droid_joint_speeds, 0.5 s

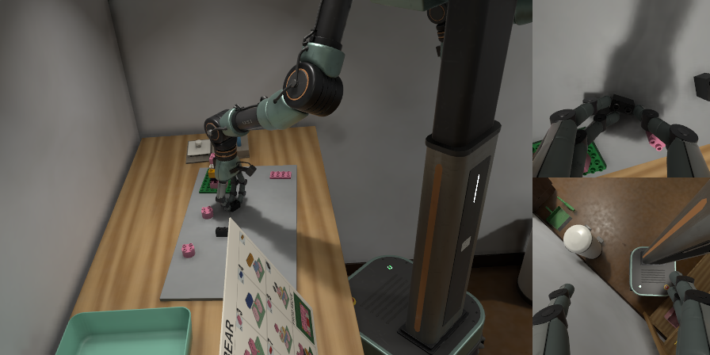R joints -58 4 140 0 -102 -91, 45 -256 204, -34 -6 -94, -7 100 -3, 126, tips 0 -75 146, 12 74 147, -12 74 147. L joints -16 32 79 34 -65 -77, 297 455 33, 0 0 -100, -33 95 0, 23, tips 0 25 145, 12 -22 147, -12 -10 147. Torso joints 902. Base. Camera -647 1112 839, 65 -54 -54, -67 -74 -7

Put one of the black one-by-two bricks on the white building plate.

[0.00, 0.00, 0.00, 0.00, 0.00, 0.00, 0.00, 0.000, 0.000, 0.000, 0.000, 0.000, 0.000, 0.000, 0.000, 0.000, 0.00, 0.00, 0.00, 0.00, 0.00, 0.00, 1.00, 0.000, -0.030, -0.010, 0.000, 0.024, -0.008, 0.000, 0.019, -0.010, 0.000, 0.000, 0.000, 0.000]
